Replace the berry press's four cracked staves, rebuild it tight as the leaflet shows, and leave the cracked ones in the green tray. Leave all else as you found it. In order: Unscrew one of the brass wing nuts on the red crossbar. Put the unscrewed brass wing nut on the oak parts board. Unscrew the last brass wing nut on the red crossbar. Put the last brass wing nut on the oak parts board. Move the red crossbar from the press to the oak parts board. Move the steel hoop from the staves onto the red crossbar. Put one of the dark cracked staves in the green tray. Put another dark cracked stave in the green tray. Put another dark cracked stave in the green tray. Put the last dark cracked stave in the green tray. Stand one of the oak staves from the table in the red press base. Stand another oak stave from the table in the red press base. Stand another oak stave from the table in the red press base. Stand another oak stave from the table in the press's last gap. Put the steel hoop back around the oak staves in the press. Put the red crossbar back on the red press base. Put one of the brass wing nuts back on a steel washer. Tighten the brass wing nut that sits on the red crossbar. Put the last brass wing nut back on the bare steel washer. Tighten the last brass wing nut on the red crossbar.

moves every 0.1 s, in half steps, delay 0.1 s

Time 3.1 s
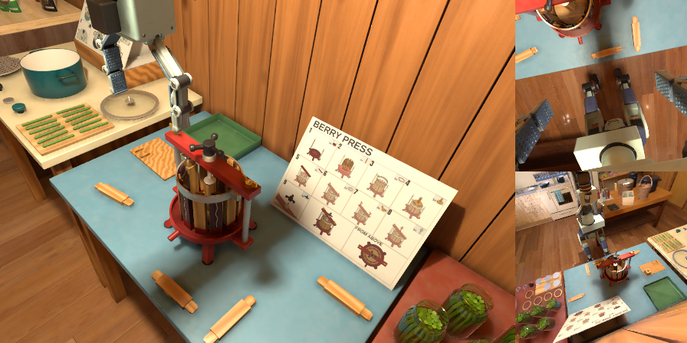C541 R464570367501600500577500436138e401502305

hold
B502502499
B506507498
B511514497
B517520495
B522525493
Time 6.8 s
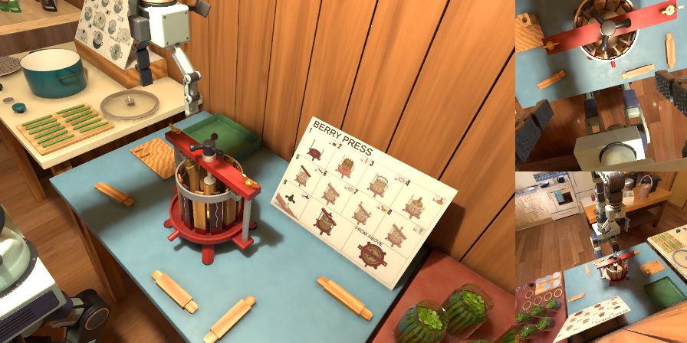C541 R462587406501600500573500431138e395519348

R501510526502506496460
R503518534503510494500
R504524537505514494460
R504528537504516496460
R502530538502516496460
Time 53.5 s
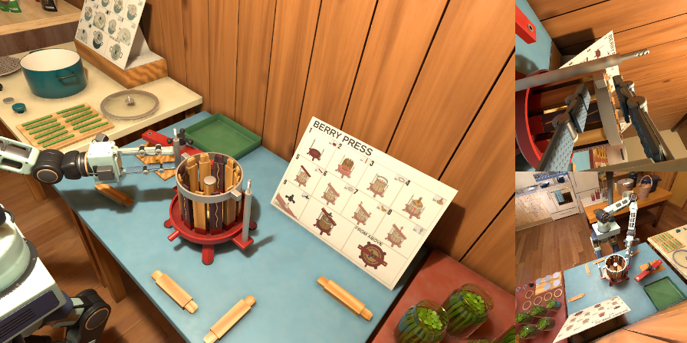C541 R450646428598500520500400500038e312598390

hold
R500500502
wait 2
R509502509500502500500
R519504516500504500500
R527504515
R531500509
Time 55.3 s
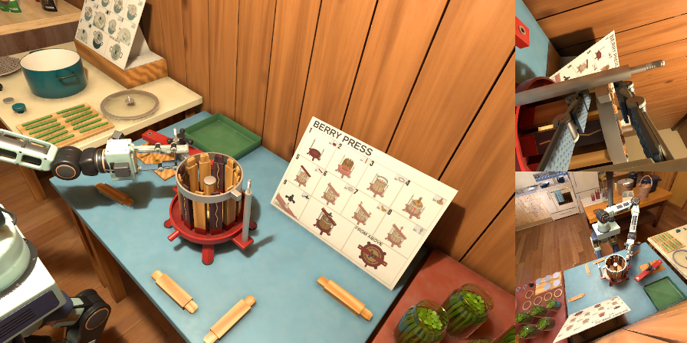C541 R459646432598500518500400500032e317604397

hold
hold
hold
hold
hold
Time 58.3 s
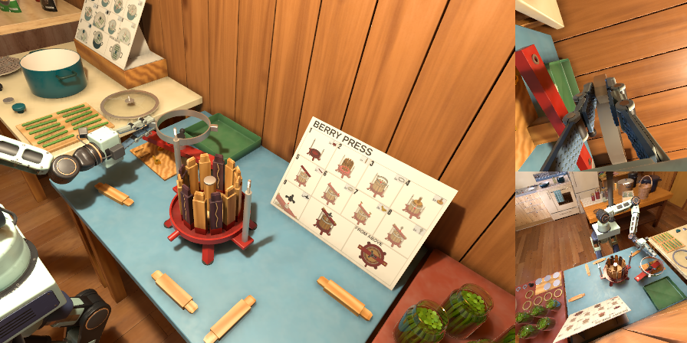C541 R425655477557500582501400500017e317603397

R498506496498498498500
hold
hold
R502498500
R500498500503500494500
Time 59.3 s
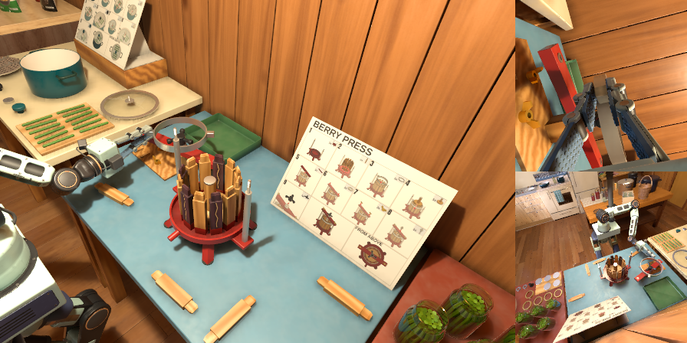C541 R422663477556498583497400499017e316612396

R502546500498498498500e506542503
R500532500e504528500
Re500514498
R500500498
hold
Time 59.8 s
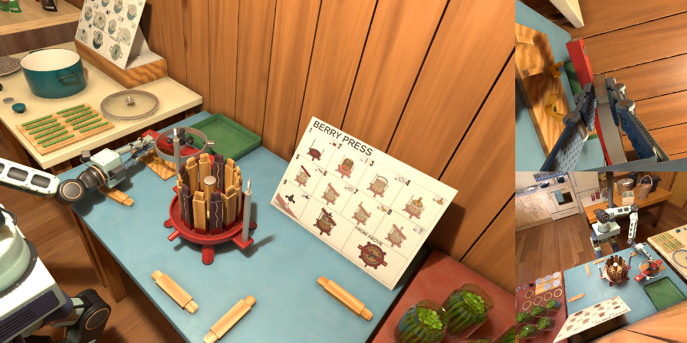C541 R423672477555498583498400500017e317620397

hold
R500500500500500500514
hold
hold
hold
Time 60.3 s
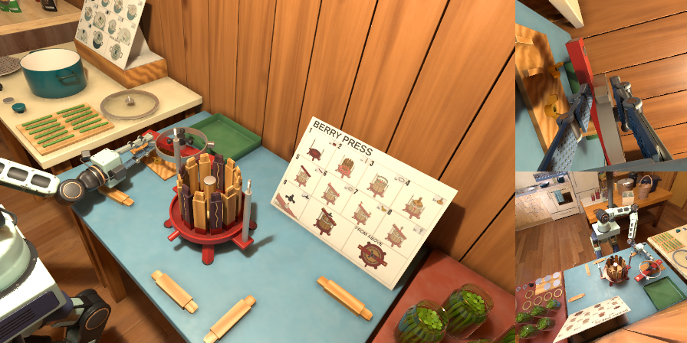C541 R423672477555498583498400500032e318620397

hold
hold
R484500476
R470500455500502500500e475494465
R470496455500508500500e472480463
R479490468500516502500e477460472
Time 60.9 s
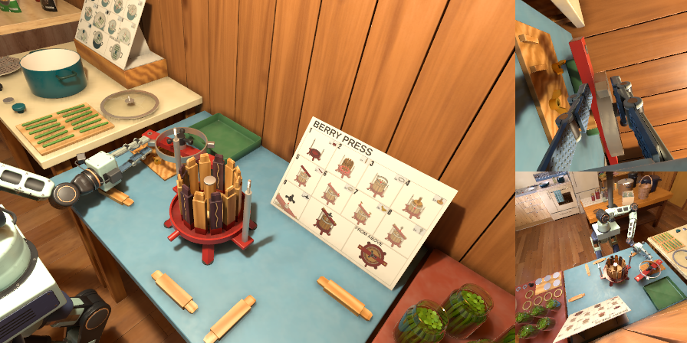C541 R419672472556498583498400500032e315619393

R492480475505530513500
R504472476510542521500
R511468473517548528500
R516466465525548533500
R522464456533548535500
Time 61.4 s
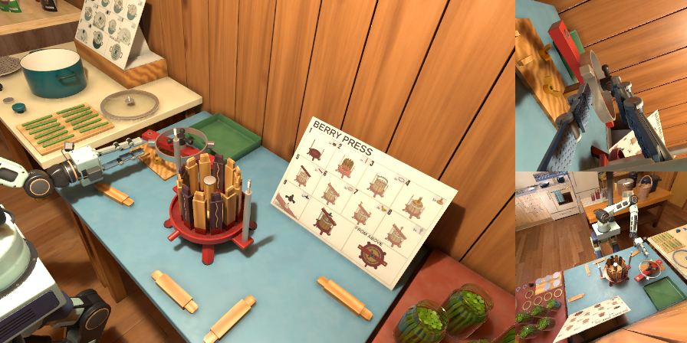C541 R418666464578503563511401492032e313599390

R529460447537548534497
R536454437541548530500
R541452428543548528500
R548450420545550529500
R552450419545550529500
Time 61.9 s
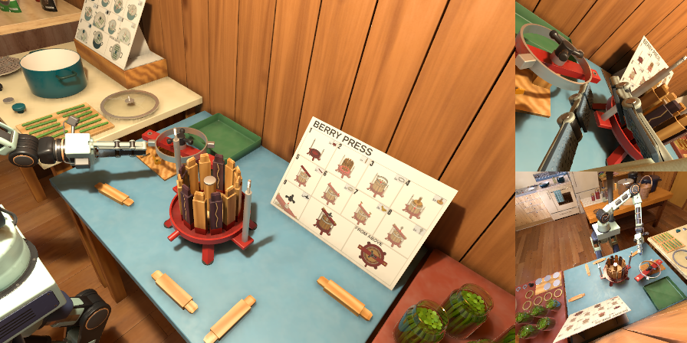C541 R426655448595515527528418450029e323573393

R559450417546550527500
R562450418546552525500
R566450426546552523500
R569454437546552519500
R571458449553552511500
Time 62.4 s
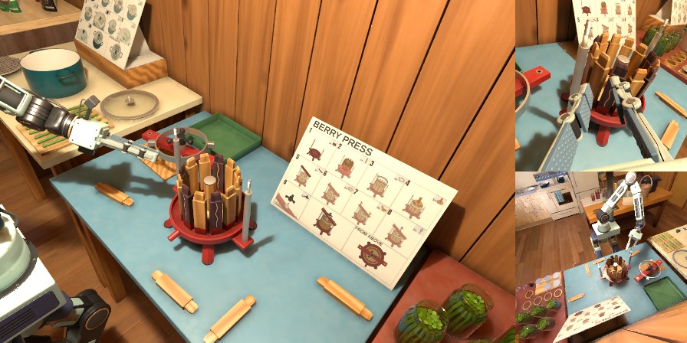C541 R442641427593537493511455411029e342547389

R572464465558548502500
R556482485547534497500
R536500502531518495500
R518504504515508493500
R504502502504502496500
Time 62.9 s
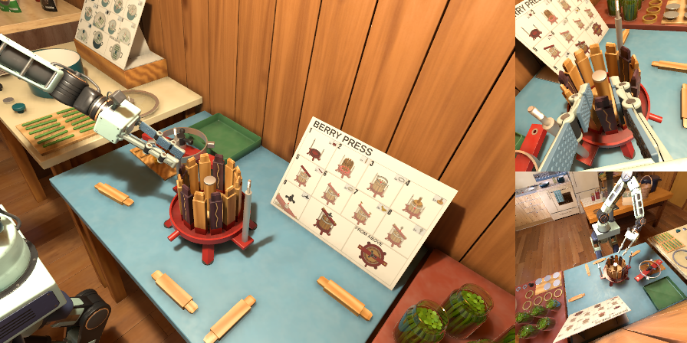C541 R458635419585548479478498403029e353541389

hold
hold
R498518502500498500500
R496536504502498500500
R498540502
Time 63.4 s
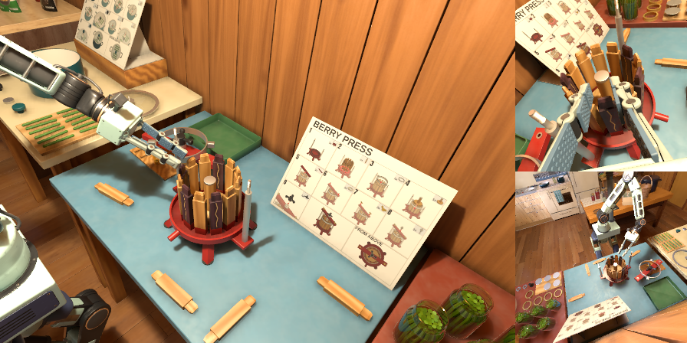C541 R459636419586547480477500403029e352543390

R500534500
R500522500
hold
hold
R500498498500500500481
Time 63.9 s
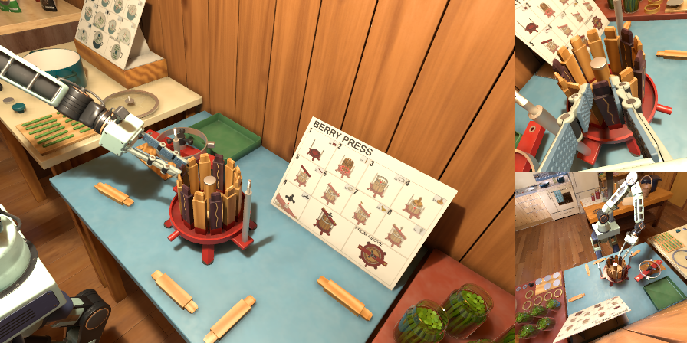C541 R458644420586547480477501403029e349548396

hold
R500500500
hold
hold
hold
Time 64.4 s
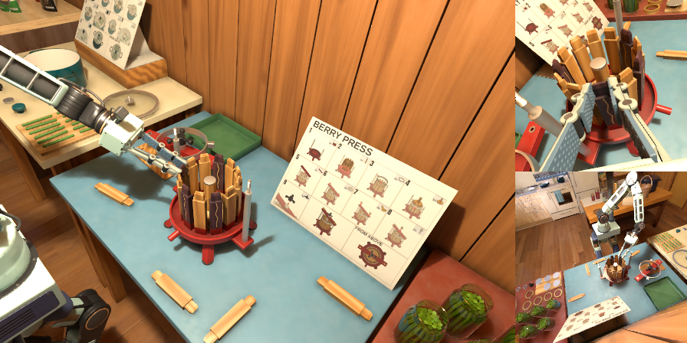C541 R458644419586547480477501403022e350548395

hold
hold
R500474500
R500446502
R500436500
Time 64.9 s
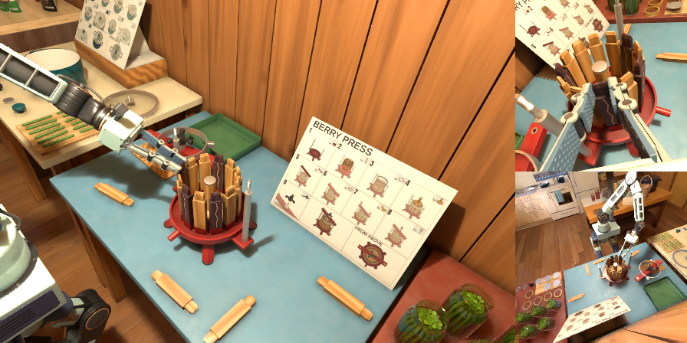C541 R458640420586547480477501403022e350547394

R500432504498498502500
R498420518483490504500
R498410536465480507500
R501418554448464513500
R499432566436450518500
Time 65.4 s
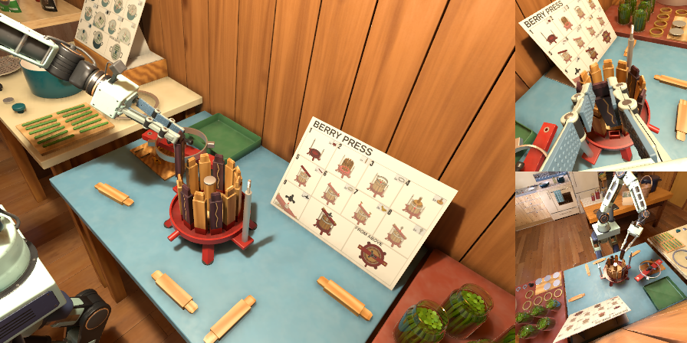C541 R458618425585549482490482402022e359533379

R501448572432442519500
R501468570434438519500
R503484575438434520500
R503496575440434518500
R504510579440430514500
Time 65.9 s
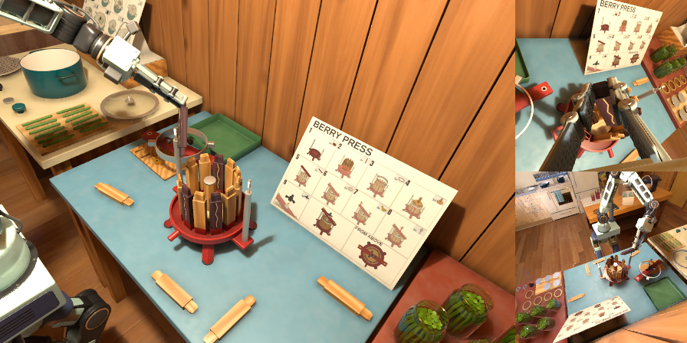C541 R458608445581558497545433441022e372527374

R504522581440428512500
R504532583441428510500
R504544583445428511500
R504556585445424509500
R504564583447422505500
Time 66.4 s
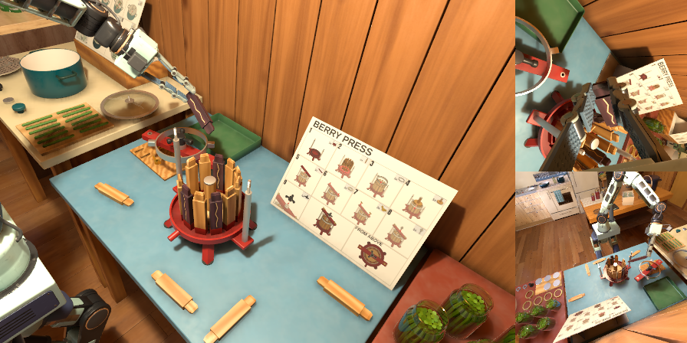C541 R460616467571569513566428523022e379530383

R502572583449422503500
R502578585453422503500
R502584583456420502500
R500588580458416500500
R498588578462416498500
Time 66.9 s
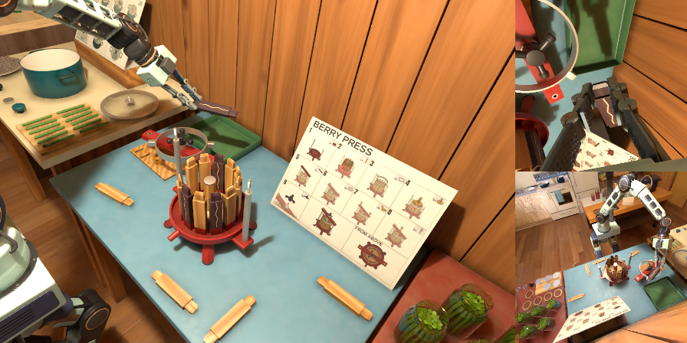C541 R460637490555580525522457588022e393540398

R496588576464416496500
R495590574466414495500
R493590570469414493500
R493592566475422491500
R494594558481434490500
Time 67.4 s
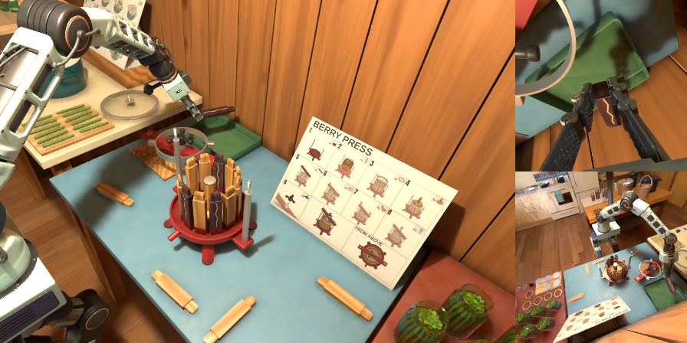C541 R459661511536587533448490585022e414558410

R494578538489456491500
R494554518497480494500
R495526508
R498510502498498500500
hold
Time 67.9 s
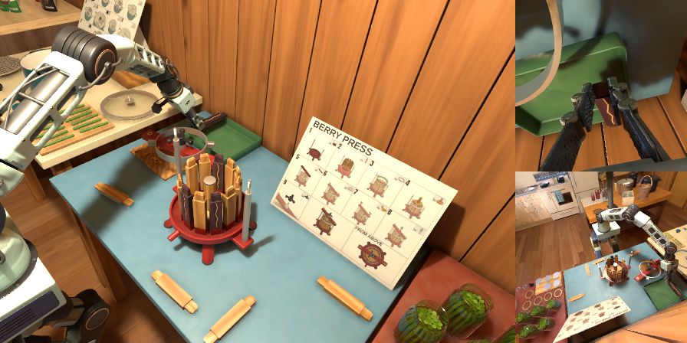C541 R458676518532588535426500568022e421574417

R500502498500500500500
hold
hold
R496514498
R494530497500500498500
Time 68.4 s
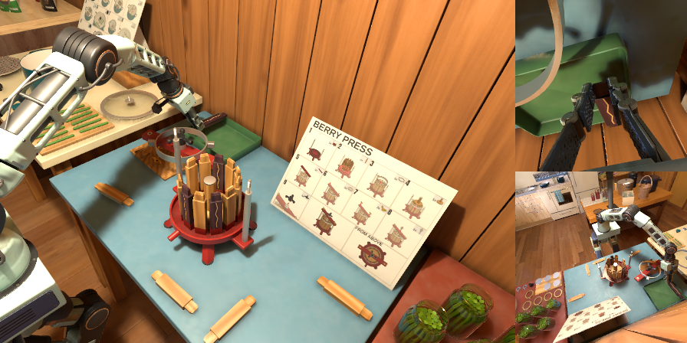C541 R458676518532588535426500567022e421574417

R494540497
R496540500
R500538500
R500532500
R500518500
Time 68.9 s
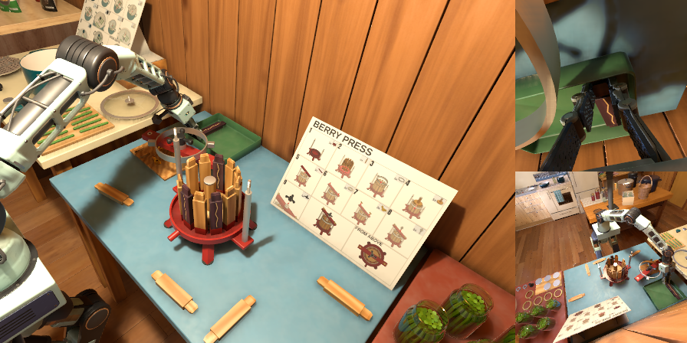C541 R457687517532588535426501567022e420579420

hold
hold
R498508498498500500510
R498508498498500500507
hold
